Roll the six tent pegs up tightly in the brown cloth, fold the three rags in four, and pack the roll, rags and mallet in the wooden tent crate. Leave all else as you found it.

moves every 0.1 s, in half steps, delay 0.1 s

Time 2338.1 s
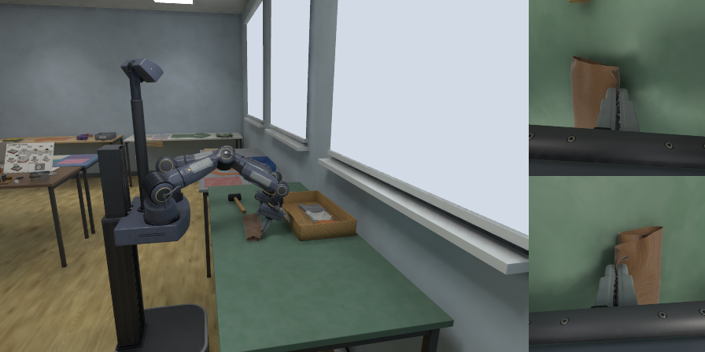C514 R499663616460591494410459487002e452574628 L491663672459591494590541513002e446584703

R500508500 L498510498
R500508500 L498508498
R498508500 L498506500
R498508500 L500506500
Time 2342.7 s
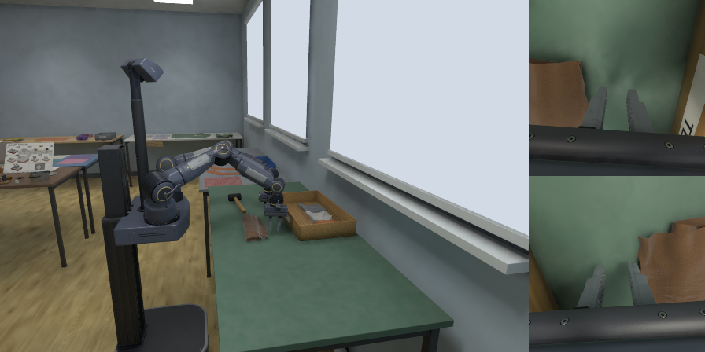C514 R513663621493600499401493485035e448569632 L505663674494600499599507515030e444578707

R474468495 L474468495501500496500
R465474492501500496507 L465474494500500498506
R459476490 L459478492500500498500
R459476490498500498506 L459478492500500498506
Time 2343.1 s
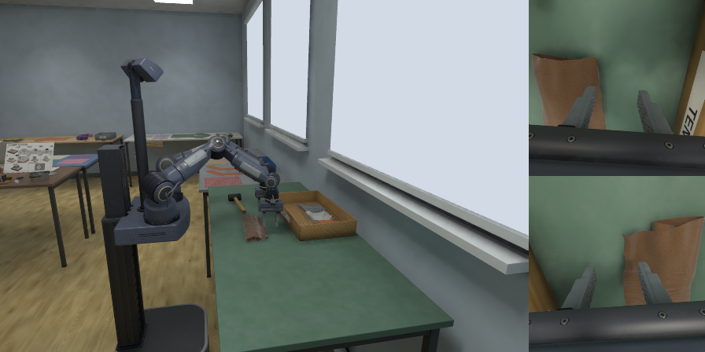C514 R507657620497600500401497485051e442562633 L500657673496600499599504514051e440570710

R461478491498500498500 L461478493500500498500e481474517
R461478491500500498507 L461478493500500498507e481476517
R461478491 L461478493500500498500e479474514
R459478490500500498506 L461476491500500498506e479472512
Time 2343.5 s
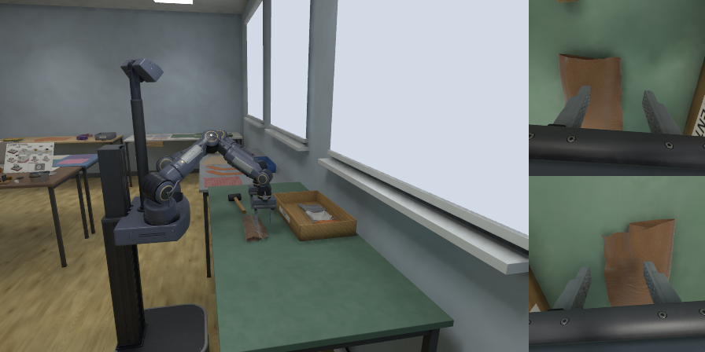C514 R499653618498600500401498486064e436554635 L492653671498600500599502514064e436563714

R459476490 L461476491500500498500
R463478491500500498500 L463478493500500498500
R477488494 L476488496
R491496496
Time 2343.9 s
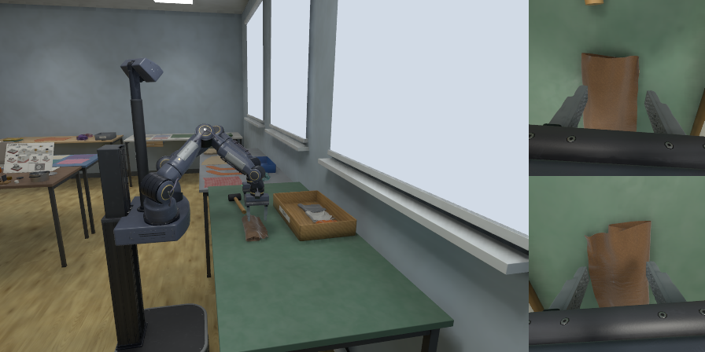C514 R491648616500600500401500485070e429548635 L484649670500600500599500514070e431557716

L498500498
hold
hold
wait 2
L496498497
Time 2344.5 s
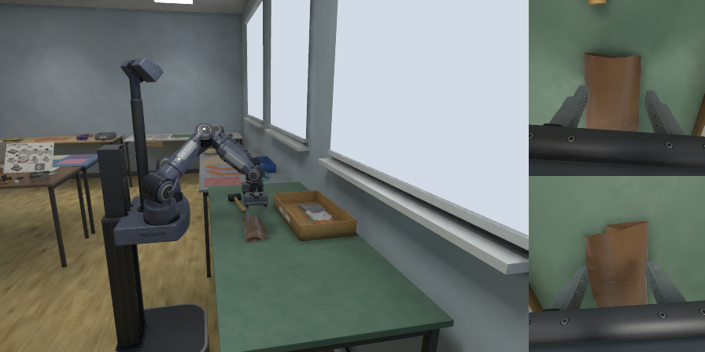C514 R491648616500600500401500485070e428547635 L484649670500600500599500514070e431556716

hold
hold
hold
R495510493500500500505 L494510501500500498506
R490522488500500500511e509502494 L488522500500500498511
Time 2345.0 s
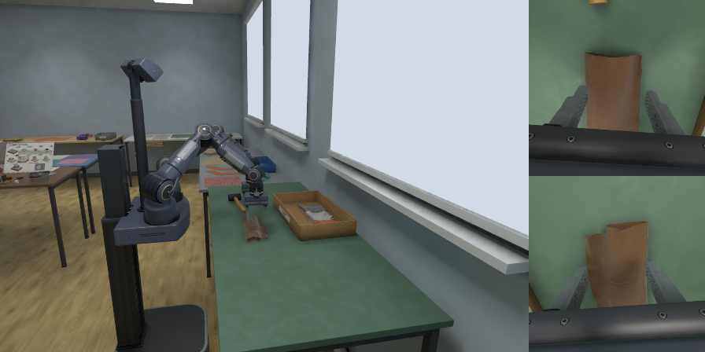C514 R491648616500600500401500485070e428547635 L484648670500600500599500514070e431556716

R486528485 L484528499
R486526485500500498516 L484528499500500500510
R485528483 L484528499
R486526485500500500504 L484526501500500500504
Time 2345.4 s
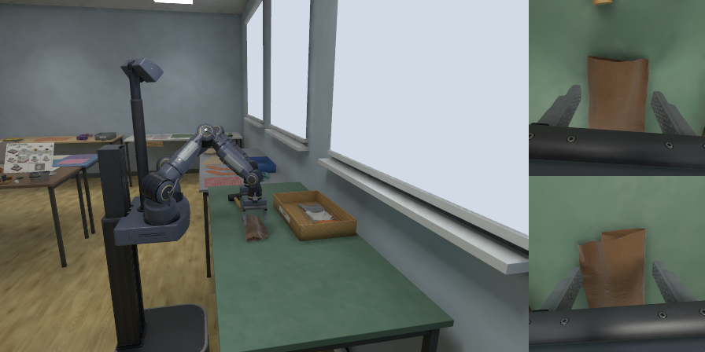C514 R489654613500600500401500486086e430548634 L481654670500600500599500514086e431557717

R488526488 L486526499
R490528490 L490528500
R493530493 L494530499
R497532495 L496532499
